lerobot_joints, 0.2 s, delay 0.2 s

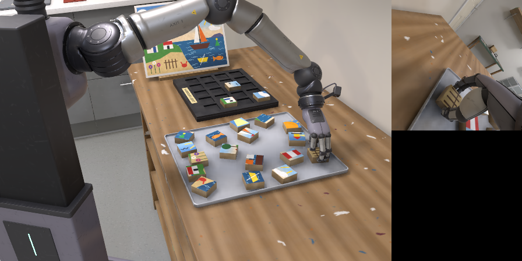R joints 120 49 -45 68 -21 -50 114, 186 -653 24, 0 0 -100, -94 -33 0, 40, tips 13 12 105, 20 65 105, 6 65 106, -8 34 55. Torso joints 749. Base. Camera -721 -599 610, 83 25 -51, 26 -96 -5
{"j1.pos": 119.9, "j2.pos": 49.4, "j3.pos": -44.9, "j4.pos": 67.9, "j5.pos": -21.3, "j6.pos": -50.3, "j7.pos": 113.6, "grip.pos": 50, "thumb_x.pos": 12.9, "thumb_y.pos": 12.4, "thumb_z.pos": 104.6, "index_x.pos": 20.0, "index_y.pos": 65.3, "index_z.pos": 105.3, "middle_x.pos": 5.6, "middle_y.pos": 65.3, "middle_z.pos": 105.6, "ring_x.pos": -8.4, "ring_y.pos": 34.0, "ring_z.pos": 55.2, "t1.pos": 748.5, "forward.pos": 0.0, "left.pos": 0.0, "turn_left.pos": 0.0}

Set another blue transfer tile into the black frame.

{"j1.pos": 127.8, "j2.pos": 45.6, "j3.pos": -50.1, "j4.pos": 73.3, "j5.pos": -23.3, "j6.pos": -50.0, "j7.pos": 111.7, "grip.pos": 28, "thumb_x.pos": 14.9, "thumb_y.pos": 44.4, "thumb_z.pos": 95.3, "index_x.pos": 18.3, "index_y.pos": 49.1, "index_z.pos": 102.1, "middle_x.pos": 4.4, "middle_y.pos": 48.9, "middle_z.pos": 100.2, "ring_x.pos": -8.4, "ring_y.pos": 34.0, "ring_z.pos": 51.0, "t1.pos": 748.4, "forward.pos": 0.0, "left.pos": 0.0, "turn_left.pos": 0.0}
